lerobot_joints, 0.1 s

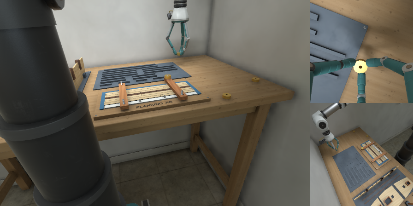R joints 48 54 -55 65 -111 78 -75, 560 -438 890, 1 -1 -100, -16 -99 0, 19, tips 0 -18 199, 13 8 199, -13 8 199. Torso joints 527. Base. Camera -242 -130 1070, 86 -17 -49, -23 -97 -6
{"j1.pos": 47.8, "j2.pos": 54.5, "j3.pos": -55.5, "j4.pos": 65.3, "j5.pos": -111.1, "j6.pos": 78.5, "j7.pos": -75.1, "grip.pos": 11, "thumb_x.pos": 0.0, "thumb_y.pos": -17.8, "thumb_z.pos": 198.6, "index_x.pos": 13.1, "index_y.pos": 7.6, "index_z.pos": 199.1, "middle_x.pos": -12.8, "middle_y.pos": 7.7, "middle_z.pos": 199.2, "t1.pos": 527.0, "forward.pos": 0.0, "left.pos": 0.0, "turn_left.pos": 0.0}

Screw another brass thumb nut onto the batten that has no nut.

{"j1.pos": 45.4, "j2.pos": 57.8, "j3.pos": -58.8, "j4.pos": 80.6, "j5.pos": -111.2, "j6.pos": 78.7, "j7.pos": -89.2, "grip.pos": 3, "thumb_x.pos": 0.0, "thumb_y.pos": -7.5, "thumb_z.pos": 195.3, "index_x.pos": -1.2, "index_y.pos": -1.1, "index_z.pos": 193.5, "middle_x.pos": 2.0, "middle_y.pos": -1.1, "middle_z.pos": 193.6, "t1.pos": 526.9, "forward.pos": -0.1, "left.pos": 0.1, "turn_left.pos": 0.0}
